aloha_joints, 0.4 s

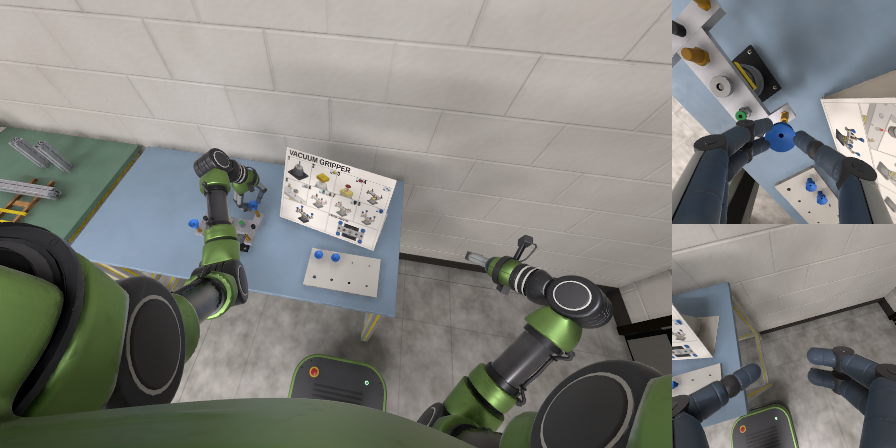R joints 35 -12 137 52 -102 75, 443 -329 332, 59 -13 -80, -20 -98 1, 44, tips 0 -31 129, 12 30 131, -12 30 131. L joints 25 23 78 33 -85 116, 603 401 189, -4 3 -100, 75 -65 -5, 23, tips 0 19 144, 12 -20 146, -12 -22 146. Torso joints 828. Base. Camera 101 13 969, 51 9 -85, 18 -98 0
[0.431, 0.400, 1.361, 0.584, -1.476, 2.026, 0.18, 0.000, 0.019, 0.144, 0.012, -0.020, 0.146, -0.012, -0.022, 0.146, 0.611, -0.212, 2.391, 0.907, -1.778, 1.308, 0.35, 0.000, -0.031, 0.129, 0.012, 0.030, 0.131, -0.012, 0.030, 0.131, 0.828, 0.000, 0.000, 0.000]

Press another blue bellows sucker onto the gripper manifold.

[0.430, 0.411, 1.334, 0.587, -1.477, 2.028, 0.06, 0.000, -0.005, 0.133, 0.012, 0.003, 0.137, -0.012, 0.002, 0.136, 0.610, -0.212, 2.391, 0.906, -1.778, 1.308, 0.35, 0.000, -0.031, 0.129, 0.012, 0.030, 0.131, -0.012, 0.030, 0.131, 0.828, 0.000, 0.000, 0.000]
